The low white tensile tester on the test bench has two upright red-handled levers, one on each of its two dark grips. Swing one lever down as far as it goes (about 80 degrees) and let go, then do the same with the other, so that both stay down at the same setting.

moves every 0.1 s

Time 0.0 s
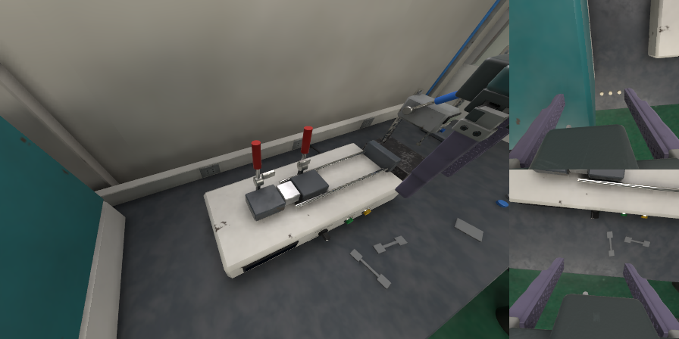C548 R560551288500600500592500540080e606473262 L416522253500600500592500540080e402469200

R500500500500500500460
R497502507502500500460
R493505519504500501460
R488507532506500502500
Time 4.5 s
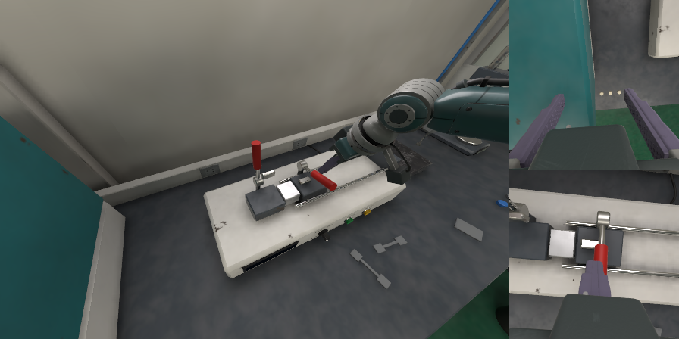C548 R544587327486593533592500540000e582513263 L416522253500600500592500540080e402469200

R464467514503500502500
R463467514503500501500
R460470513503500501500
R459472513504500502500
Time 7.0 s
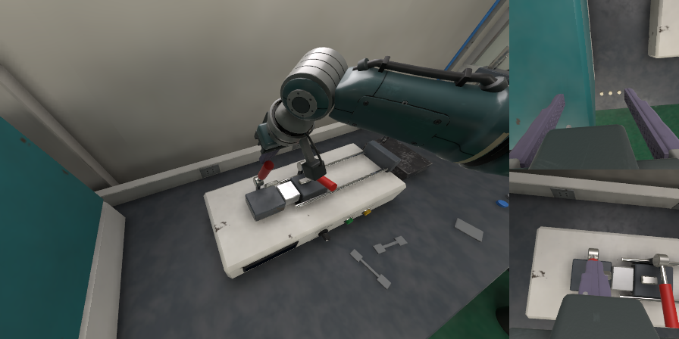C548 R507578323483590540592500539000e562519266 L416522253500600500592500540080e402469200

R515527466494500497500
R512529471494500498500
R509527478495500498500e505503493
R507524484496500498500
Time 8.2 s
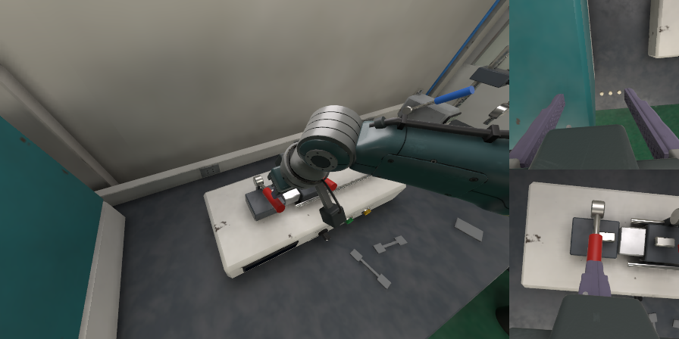C548 R513588308486594531592500539000e567521260 L416522253500600500592500540080e402469200

R507468498500500500540
R508466497500500500540
R509466497500500500540
R508470497500500500540
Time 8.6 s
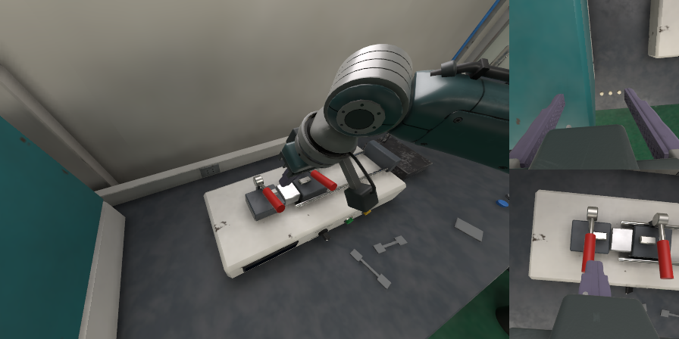C548 R516576307486594531592500539000e573519261 L416522253500600500592500540080e402469200

R506474498500500500540
R503481499500500500540
R501487500500500500540
R500494500500500500540
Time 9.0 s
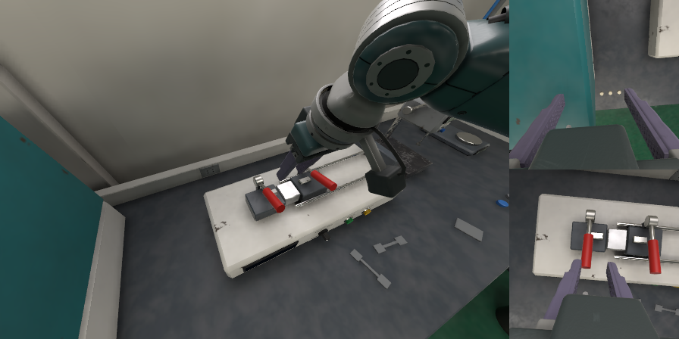C548 R518567307486594532592500540038e575517262 L416522253500600500592500540080e402469200

R500498500500500500540
R500500500500500500538
hold
hold
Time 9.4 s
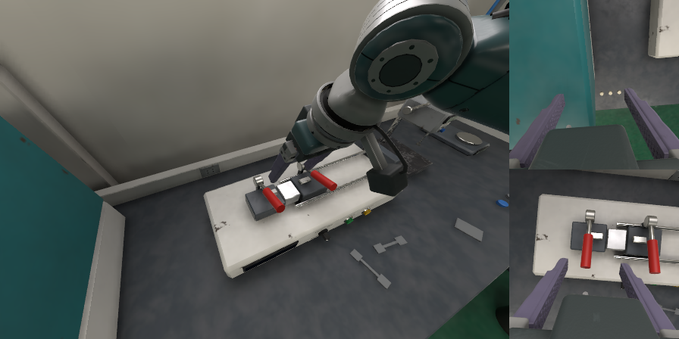C548 R518567307486594532592500539074e575517263 L416522253500600500592500540080e402469200

hold
hold
hold
hold
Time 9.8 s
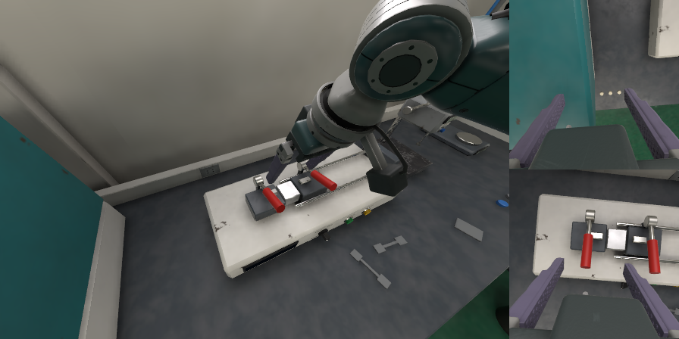C548 R518567307486594532592500539080e575517263 L416522253500600500592500540080e402469200

hold
hold
hold
hold
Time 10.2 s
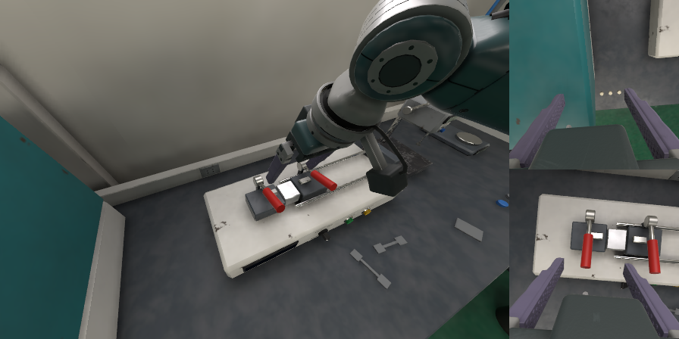C548 R518567307486594532592500539080e575517262 L416522253500600500592500540080e402469200

done
